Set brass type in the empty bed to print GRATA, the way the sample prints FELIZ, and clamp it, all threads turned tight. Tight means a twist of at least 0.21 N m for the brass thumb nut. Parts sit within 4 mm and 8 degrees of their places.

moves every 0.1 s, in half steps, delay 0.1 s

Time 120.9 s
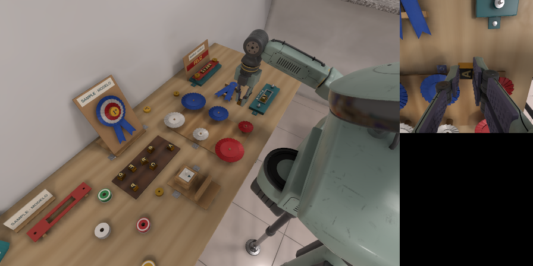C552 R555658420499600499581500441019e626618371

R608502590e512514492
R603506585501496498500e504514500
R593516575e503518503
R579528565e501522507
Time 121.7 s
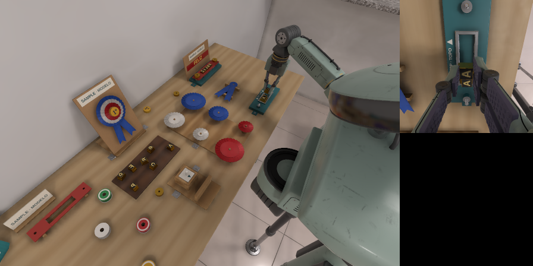C552 R589666448499600500583500444019e629625369

R501512503
R499504502500500500500
hold
hold
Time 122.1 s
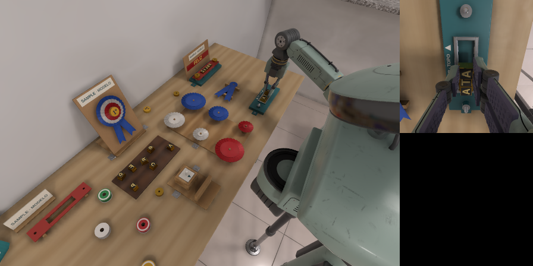C552 R590669448500600500583500444019e629626369

R499500497
hold
R499502497
R499506497
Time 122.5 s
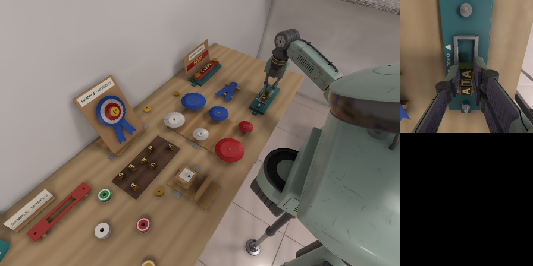C552 R590669448500600500583500444019e630626369

R499508497
R499508497
R498508499
R499510502
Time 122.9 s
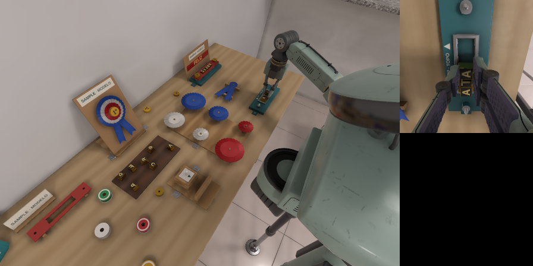C552 R589671447500600500583500444019e630627369

R499508502
R498506499
R497504497
hold
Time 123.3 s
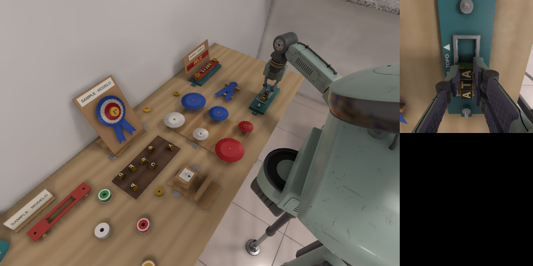C552 R589672447500600500583500444019e630628369

R500502500
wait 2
R500502500500500500510
R500502500500500500508
hold
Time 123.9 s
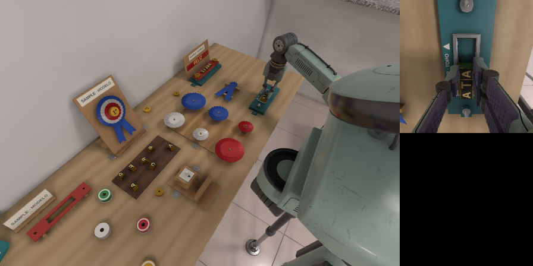C552 R589673447500600500583500444020e630628369

hold
R498490499
R494474498500498500500
R485458489500496500500
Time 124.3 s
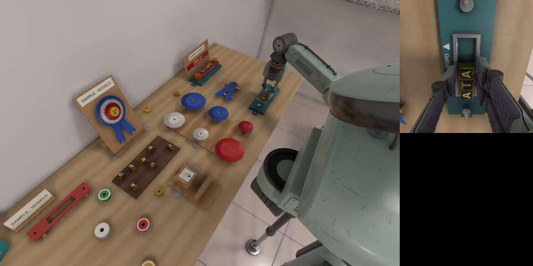C552 R589672447500600500583500444027e630628369

R472446480500492500500e495470496
R453452466500488500500e495470496
R435470454500484500500e497482497
R416490442500480500500e495490502
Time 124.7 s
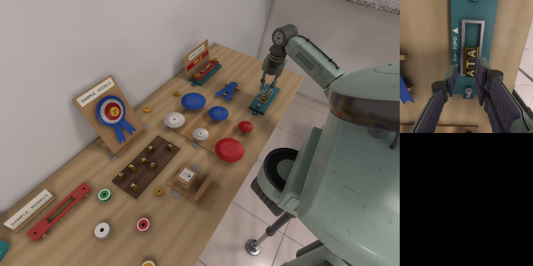C552 R583662443500600500586500449027e629623368

R401498431498476499500e494492504
R393500424498474499500e486494514
R389500422499472502500e482494518
R391500423499472502500e472492527
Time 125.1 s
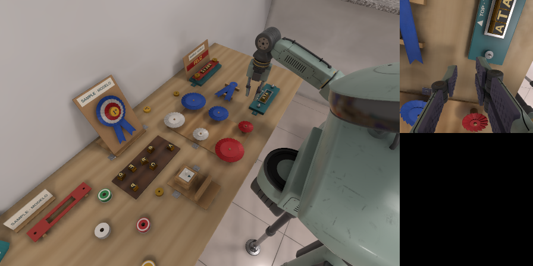C552 R563661429501600500593499464027e627621370

R390500420497474501500e465490533
R389500422497474501500e455490540
R387500421499472502500e446486543
R389500422499472502500e436484545
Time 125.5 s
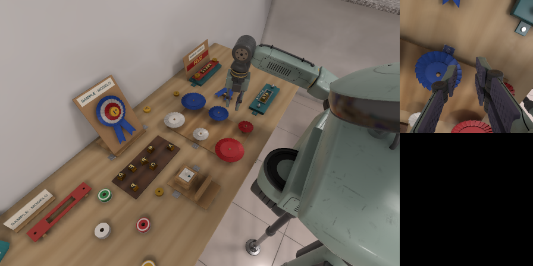C552 R540661413501600500598499483027e620619376

R389500422499474502500e426484548
R386500419497472501500e415482549
R389500422499472502500e406480544
R387500421499472502500e397480540
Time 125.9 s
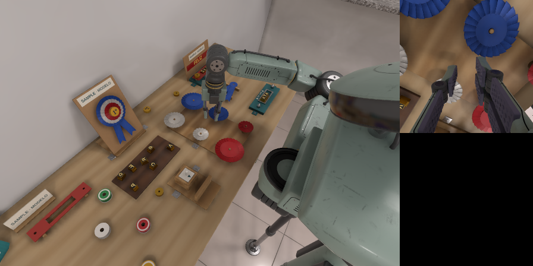C552 R517661396501600500600499503027e605615386

R388500420499474502500e390482537
R389500422499474502500e382482530
R387500422499472502500
R389500422499472502500e364520526
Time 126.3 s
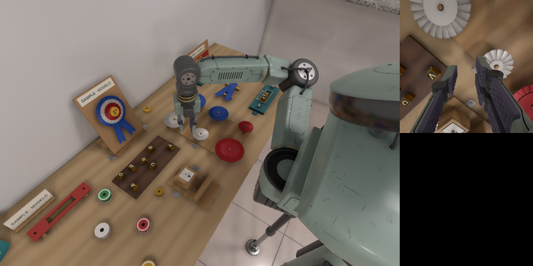C552 R493661379500600500597499522027e582610393

R389500422499474502500e363524518
R400504429499476502500e376510501
R411512438499478502500e394500489
R428522449499482502500
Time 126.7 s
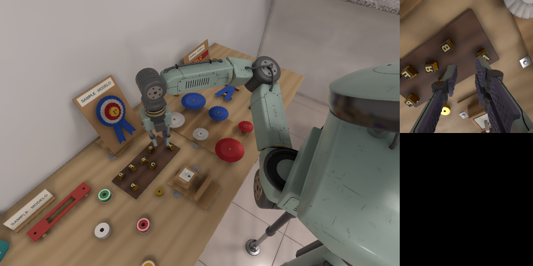C552 R471661363501600500591499541027e554612396

R446530463499488502500
R466532477499492502500
R482528491
R494516498
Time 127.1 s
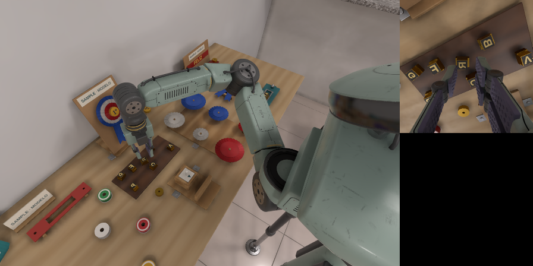C552 R459667355501600500587500550027e539615395

R500506500
hold
hold
R499506502
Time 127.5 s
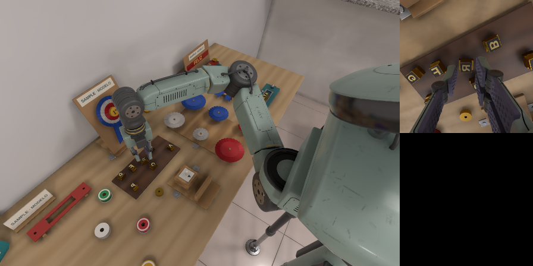C552 R458669354500600500587500550027e539616395

R499514502e500500500
R500522500
R500522500
R500522500
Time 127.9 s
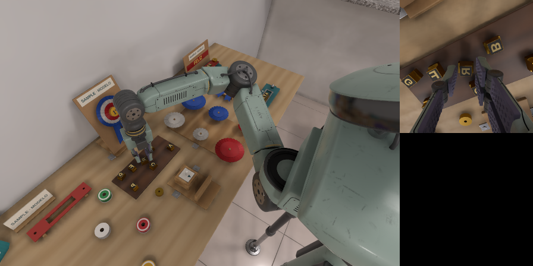C552 R458672354500600500587500550027e539616395

R500516500
R500508500
hold
hold
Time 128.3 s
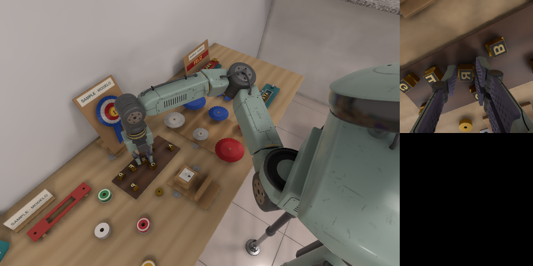C552 R458675355500600500587500550027e539618396

R500500500500500500487
hold
hold
hold
hold
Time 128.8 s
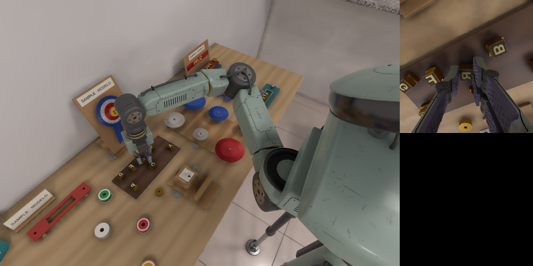C552 R458675355500600500587500550019e539618396

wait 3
R500482500
R501462503e503478493
R511442509500502500500e514468493
R524430516500506500500e528470496
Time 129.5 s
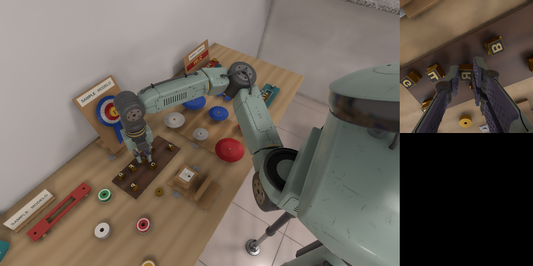C552 R458671355500600500587500550019e539616395

R542436530500510500500e548474500
R556454542501514498500e567482506
R578476558501518498500e591492509
R591492568500522500500e608504510
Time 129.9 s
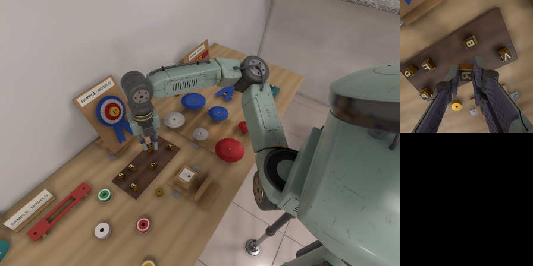C552 R466659361500600500590500544019e549611395

R603500575500526500500e623514505
R609500577499526497500e624516497
R610500580499526497500e622518487
R609500581501526498500e619520479
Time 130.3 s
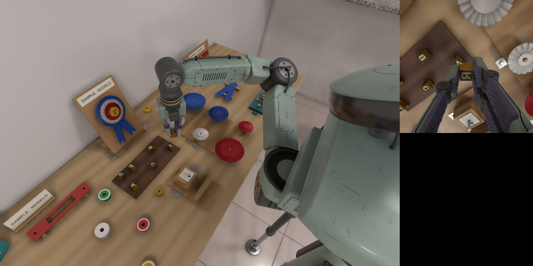C552 R487658376499600500596501528019e574613396

R611502582501526498500e615522472
R612500580501526498500e609522465
R610500580501526498500e599516458
R609500581501526498500e594490444
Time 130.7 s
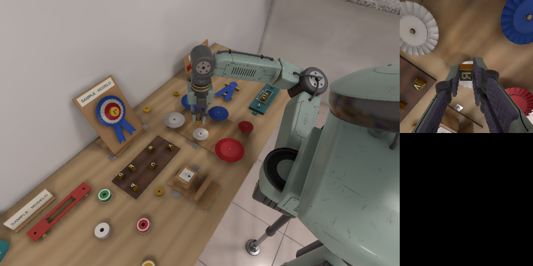C552 R510658392500600500600500509019e598618391

R609500581501526498500e583486441
R608498579500526500500e571502449
R609500581500526500500e559512457
R611502582501528498500e551512460
